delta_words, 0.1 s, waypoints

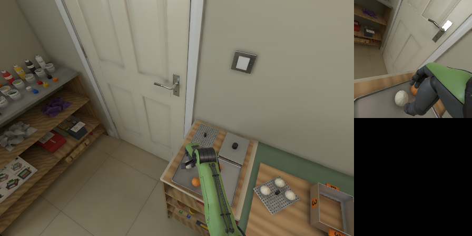R 66 743 407, 1 100 0, -22 0 98, 46, tips 15 16 124, 24 77 125, 6 78 125, -10 41 66. Base. Camera 822, 0 74 67, 100 0 0

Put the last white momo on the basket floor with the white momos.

R left 6 away 1 tipaway 0 close 1t500500500i500500500m500500500r500500500 B500500500
